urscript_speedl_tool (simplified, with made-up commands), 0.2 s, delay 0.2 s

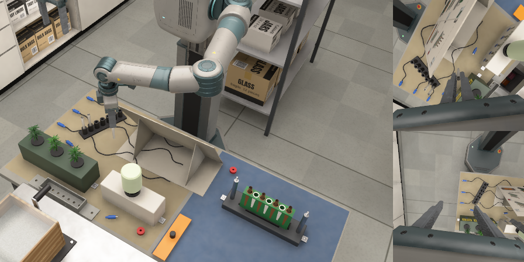R -476 975 1393, 0 100 0, 84 0 -54, 90. L -232 1183 1088, 0 100 0, 24 0 -97, 12. Base. Camera 1414, 5 74 67, 100 -7 0

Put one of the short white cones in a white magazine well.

right: speedl(in_tool([0.000, 0.000, 0.000, 0.00, 0.00, 0.00]), a=5)
right: rq_move(76)
left: speedl(in_tool([0.187, 0.145, -0.016, -0.01, 0.02, 0.28]), a=5)
left: rq_move(236)
set_base([0.000, 0.000, 0.00])
